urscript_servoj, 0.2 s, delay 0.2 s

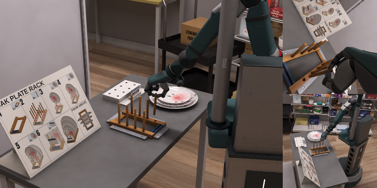R joints -71 8 139 -11 -14, 197 420 138, 18 7 -98, 13 99 9, 1, tips 18 34 107, 19 56 108, 6 45 65. Torso joints 599. Base. Camera -1357 308 939, 89 10 -45, 11 -99 0
servoj([-1.2404, 0.1429, 2.4289, -0.1858, -0.2527])
rq_move(253)
set_thumb([0.018, 0.034, 0.107])
set_index([0.019, 0.056, 0.108])
set_middle([0.006, 0.045, 0.065])
set_torso([0.599])
set_base([0.000, 0.000, 0.0000])

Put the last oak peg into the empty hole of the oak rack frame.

servoj([-1.2335, 0.2178, 2.4397, -0.2715, -0.2575])
rq_move(255)
set_thumb([0.018, 0.037, 0.105])
set_index([0.019, 0.053, 0.106])
set_middle([0.006, 0.045, 0.066])
